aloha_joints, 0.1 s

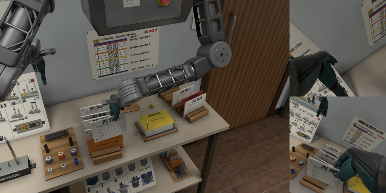R joints -28 9 -91 94 -66 -87 104, -39 113 230, 2 13 -99, 100 -10 1, 0, tips 15 39 124, 24 54 125, 6 55 125, -10 42 56. L joints -54 35 13 134 18 -45 22, 284 347 295, 0 0 -100, -100 0 0, 96, tips 15 12 123, 21 -106 124, 4 -106 125, -13 -107 122. Torso joints 681. Base. Camera -777 295 915, 73 -31 -61, -39 -92 0
[-0.939, 0.603, 0.231, 2.345, 0.319, -0.788, 0.378, 1.00, 0.015, 0.012, 0.123, 0.021, -0.106, 0.124, 0.004, -0.106, 0.125, -0.013, -0.107, 0.122, -0.488, 0.150, -1.596, 1.646, -1.157, -1.514, 1.809, 0.00, 0.015, 0.039, 0.124, 0.024, 0.054, 0.125, 0.006, 0.055, 0.125, -0.010, 0.042, 0.056, 0.681, 0.000, 0.000, 0.000]

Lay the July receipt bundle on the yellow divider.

[-0.939, 0.603, 0.232, 2.346, 0.318, -0.789, 0.378, 1.00, 0.015, 0.012, 0.123, 0.021, -0.106, 0.124, 0.004, -0.106, 0.125, -0.013, -0.107, 0.122, -0.474, 0.263, -1.507, 1.854, -0.938, -1.488, 1.685, 0.00, 0.018, 0.060, 0.115, 0.021, 0.044, 0.121, 0.005, 0.046, 0.120, -0.010, 0.042, 0.056, 0.681, 0.000, 0.000, 0.000]
